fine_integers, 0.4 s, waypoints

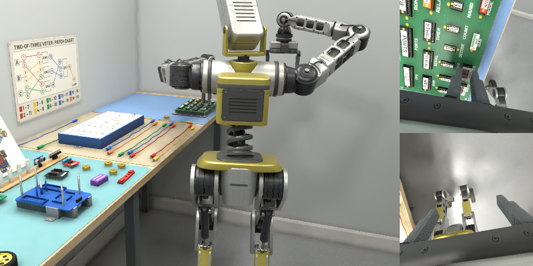R 310 -171 267, 0 -1 -100, 0 -100 1, 110. L 574 158 54, 0 0 -100, -24 -97 0, 17. Base. Camera -1456 47 536, 95 7 -30, 8 -100 2
30971,-17139,26660,31334,-5,10,11000,57406,15809,5405,-31178,3730,-61,1675,0,0,0

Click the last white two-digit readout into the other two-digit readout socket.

30978,-17135,26659,31333,-4,10,11000,57322,15795,4269,-31174,3732,-62,13,3,1,-1
